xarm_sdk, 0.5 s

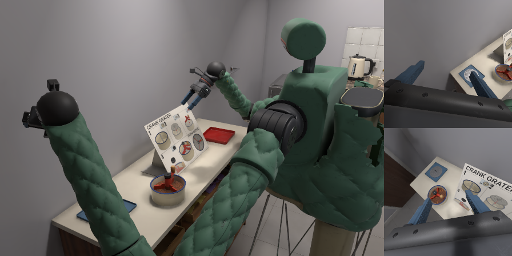R 575 11 379, 36 62 -70, 84 -54 -5, 82. L 568 671 496, 80 -31 -51, -53 -78 -35, 110. Camera -222 1087 834, 53 -75 -39, -81 -58 0
right.set_servo_cartesian([575.3, 11.3, 379.5, -175.7, -45.4, 54.0])
right.set_gripper_position(633)
left.set_servo_cartesian([568.2, 670.6, 496.2, -145.6, -51.8, -62.4])
left.set_gripper_position(850)

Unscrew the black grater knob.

right.set_servo_cartesian([558.2, 97.0, 284.1, -170.6, -32.3, 41.2])
right.set_gripper_position(556)
left.set_servo_cartesian([568.1, 670.7, 496.3, -145.4, -51.9, -62.5])
